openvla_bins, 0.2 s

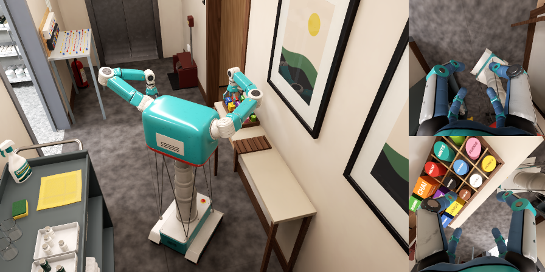R 202 -267 2221, 1 76 64, -99 11 -12, 92, tips 0 -53 123, 52 0 123, 0 52 123, -52 0 123. L -375 -251 2243, 1 76 65, 65 -50 57, 60, tips 0 37 124, 37 0 123, 0 -36 123, -37 0 123. Base. Camera 2276, -1 -76 -65

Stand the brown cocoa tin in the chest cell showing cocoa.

done
